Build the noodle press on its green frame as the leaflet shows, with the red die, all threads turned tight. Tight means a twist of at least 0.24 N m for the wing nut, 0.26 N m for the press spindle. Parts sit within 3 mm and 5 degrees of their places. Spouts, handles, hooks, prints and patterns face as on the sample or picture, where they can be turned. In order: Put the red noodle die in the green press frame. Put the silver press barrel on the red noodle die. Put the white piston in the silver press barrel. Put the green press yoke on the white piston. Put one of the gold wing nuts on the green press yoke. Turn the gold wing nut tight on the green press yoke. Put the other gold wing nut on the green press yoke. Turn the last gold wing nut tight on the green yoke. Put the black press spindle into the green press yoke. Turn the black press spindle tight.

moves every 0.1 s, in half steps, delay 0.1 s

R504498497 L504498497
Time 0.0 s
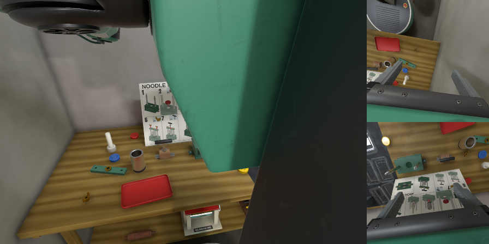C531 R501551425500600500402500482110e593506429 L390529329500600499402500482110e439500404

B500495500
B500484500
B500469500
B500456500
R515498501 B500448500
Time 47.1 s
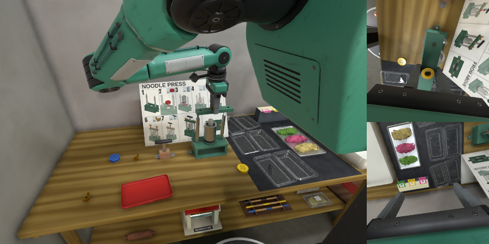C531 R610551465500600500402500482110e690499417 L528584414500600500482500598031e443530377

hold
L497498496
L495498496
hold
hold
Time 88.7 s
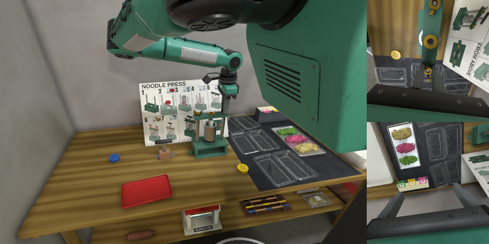C531 R610551465500600500402500482110e690499417 L541590423500600500491500600016e455511397

L500498496502590501500
L501500494502604501500
L501500494502604501500
L501500494502604501500e509468513
L501500494502606501500
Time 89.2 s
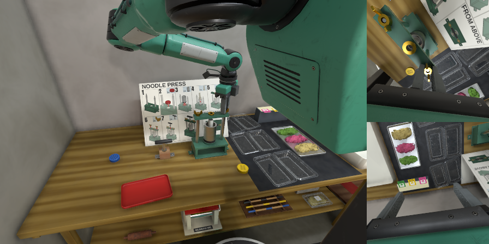C531 R610551465500600500402500482110e690499417 L541590424500600500567500574016e456505400

L501500494502606501500
L501500494502604501500
L501500494501606503500
L500500496499602502500
L500500496500578500500e508484506
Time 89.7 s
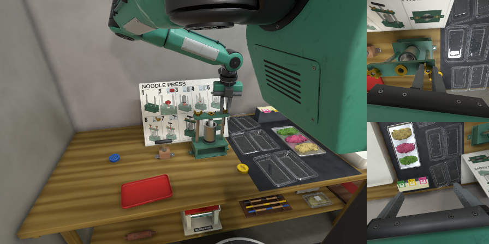C531 R610551465500600500402500482110e690499417 L541590423499600500599501485016e458498403

L500500496501552498500
L499498497500484500500
hold
hold
hold
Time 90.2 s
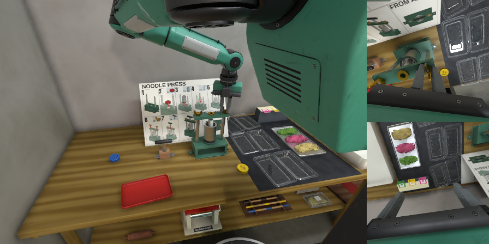C531 R610551465500600500402500482110e690499417 L541590424499600500596501472016e459497403

hold
L499498497500500500530
hold
hold
hold
L497492496
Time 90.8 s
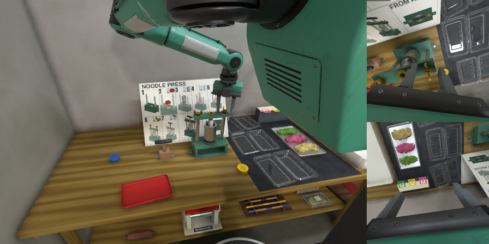C531 R610551465500600500402500482110e690499417 L541590423499600500596501472046e459497403

L497476496500498500500
L480462495500496500500
L441458489501490498500
L402460481501486498500
L383470476500486500500
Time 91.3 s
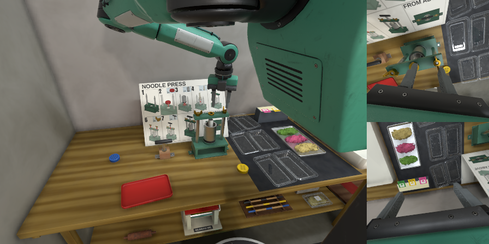C531 R611551465500600500402500482110e690499417 L532582422499600500597501477046e453492400

L378480476500486500540e407474421
L377486478500484500540e412478412
L379492479500484500538e421486408
L382508478500484500500e431492408
L390526479500482500500
